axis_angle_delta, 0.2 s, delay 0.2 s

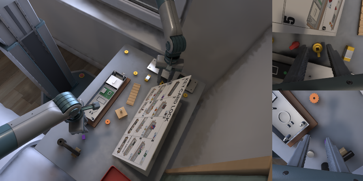R 428 -191 79, 0 0 -100, 65 -76 0, 39. L 623 238 62, 4 -11 -99, -92 -39 0, 45. Base. Camera 704 -260 852, -20 41 -89, 85 52 5

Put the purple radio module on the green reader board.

right position: 1.0 -4.4 -3.1; rotation: -0.04 0.02 1.00 8.7
left position: 0.0 -0.1 0.0
base: 0.0 0.0 0.0
